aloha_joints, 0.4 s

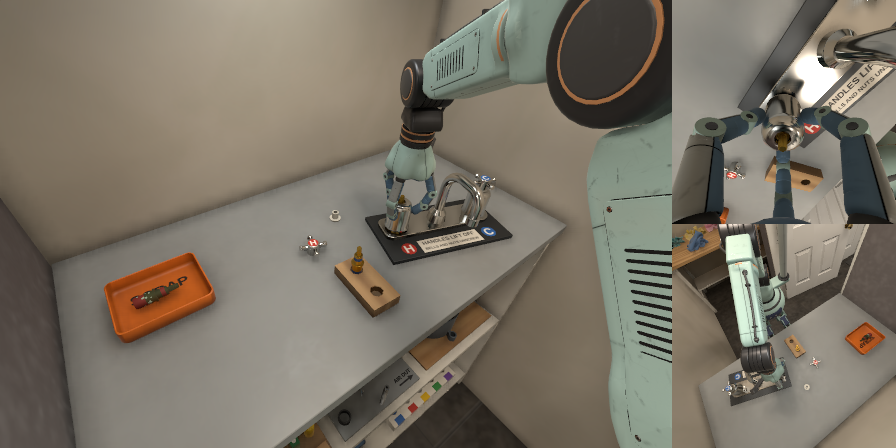R joints 25 23 85 5 62 163, 478 -221 74, 1 0 -100, -99 17 -1, 46, tips 0 -32 147, 27 14 146, -27 15 146. Torso joints 166. Base. Camera 122 237 490, 60 -48 -64, -59 -80 5
[0.435, 0.401, 1.483, 0.094, 1.077, 2.841, 0.33, 0.000, -0.032, 0.147, 0.027, 0.014, 0.146, -0.027, 0.015, 0.146, 0.166, 0.000, 0.000, 0.000]

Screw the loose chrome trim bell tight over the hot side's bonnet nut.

[0.434, 0.404, 1.482, 0.092, 1.080, 2.014, 0.37, 0.000, -0.034, 0.147, 0.030, 0.016, 0.146, -0.029, 0.017, 0.146, 0.166, 0.000, 0.000, 0.000]
